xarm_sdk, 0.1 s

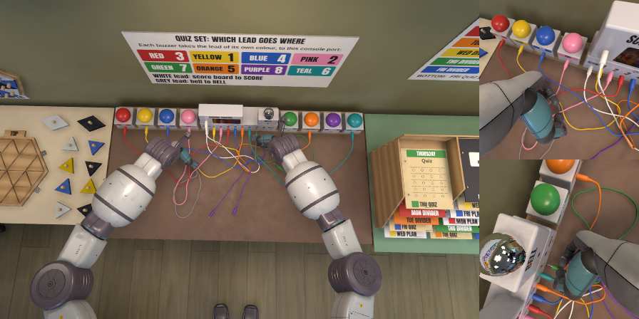R 978 -69 54, 31 76 -57, 3 -61 -79, 0, tips 25 46 133, 27 71 136, 9 56 79. L 864 181 93, -26 -54 -80, -57 -58 58, 10, tips 24 -36 133, 26 -80 135, 9 -55 93. Base. Camera 627 -4 1236, 22 0 -98, 2 -100 1
right.set_servo_cartesian([978.0, -68.6, 54.0, -126.0, -12.5, -13.7])
right.set_gripper_position(0)
right.move_thumb(24.5, 45.8, 133.3)
right.move_index(27.0, 70.7, 135.7)
right.move_middle(8.8, 56.2, 78.5)
left.set_servo_cartesian([864.1, 181.3, 93.4, 143.9, -8.7, -37.8])
left.set_gripper_position(74)
left.move_thumb(24.3, -36.5, 133.0)
left.move_index(26.0, -79.8, 135.2)
left.move_middle(8.8, -54.6, 92.6)
base.move(0.0, 0.0, 0.0)

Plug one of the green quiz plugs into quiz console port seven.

right.set_servo_cartesian([981.1, -68.5, 55.0, -126.1, -13.1, -13.6])
right.move_thumb(26.5, 55.0, 128.5)
right.move_index(28.6, 61.5, 130.1)
right.move_middle(8.8, 56.2, 78.6)
left.set_servo_cartesian([864.2, 181.4, 93.5, 143.9, -8.7, -37.8])
left.set_gripper_position(78)
left.move_thumb(24.0, -35.6, 133.0)
left.move_index(25.5, -80.0, 135.7)
left.move_middle(8.8, -54.6, 92.7)
base.move(0.0, -0.2, 0.0)
